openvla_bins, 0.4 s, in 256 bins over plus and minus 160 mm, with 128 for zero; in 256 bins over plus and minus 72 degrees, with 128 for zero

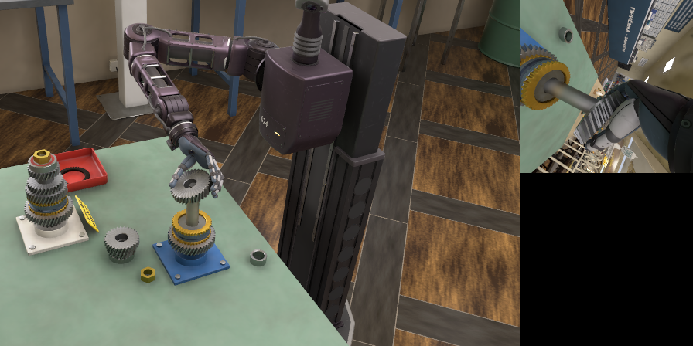R -143 33 1273, -21 86 -47, 98 22 -4, 81, tips 12 -7 104, 18 89 104, 3 86 105, -10 84 102, -23 83 89. Base. Camera 992, 10 -81 -58

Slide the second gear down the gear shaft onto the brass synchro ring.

127 128 128 128 128 128 255 128 118 120 128 144 116 128 137 120 128 141 120 126 138 118 128 128 128
